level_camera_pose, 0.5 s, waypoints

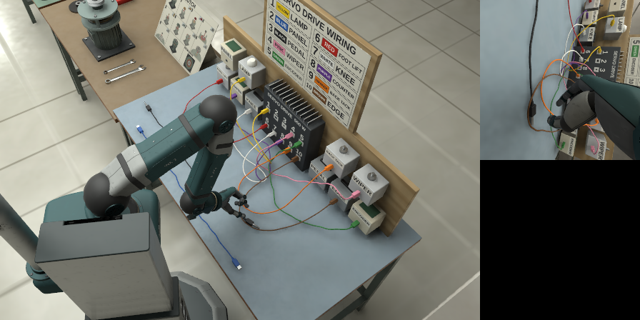R 17 1285 735, 69 69 -23, 27 5 96, 14, tips 16 27 124, 15 68 125, 7 43 74. Base. Camera 2158, 0 80 59, 100 0 0
R504821434569569477527505596014t500500500i500500500m500500500 B500500500

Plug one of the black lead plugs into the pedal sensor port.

R507836432568569475530505595014i500501500
